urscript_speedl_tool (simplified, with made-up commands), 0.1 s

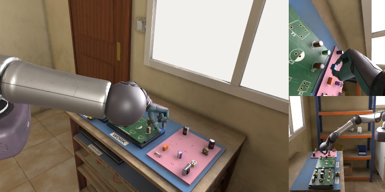R 109 526 726, 33 87 -37, 75 0 66, 7, tips 15 31 124, 16 60 125, 7 45 63, -10 43 56, -22 41 51. Camera 1407, 3 45 89, 100 -6 0

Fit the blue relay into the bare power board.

speedl(in_tool([0.015, -0.042, -0.007, 0.36, -0.03, 0.62]), a=5)
rq_move(255)
set_thumb([0.000, 0.000, 0.000])
set_index([0.000, 0.000, 0.000])
set_middle([0.000, 0.000, 0.000])
set_ring([0.000, 0.000, 0.000])
set_little([0.000, 0.000, 0.000])
